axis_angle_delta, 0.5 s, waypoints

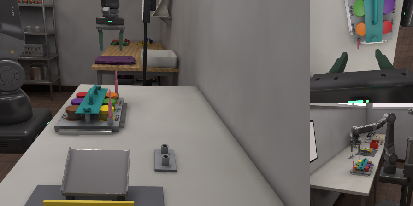R 433 146 1119, 0 1 -100, -100 -1 0, 69. Base. Camera 558 -970 1268, 6 94 -33, 100 -5 4

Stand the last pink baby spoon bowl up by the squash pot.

position: -3.0 -4.4 3.1; rotation: -0.78 0.62 -0.02 0.6; gripper: 10.0
base: 0.0 0.0 0.0
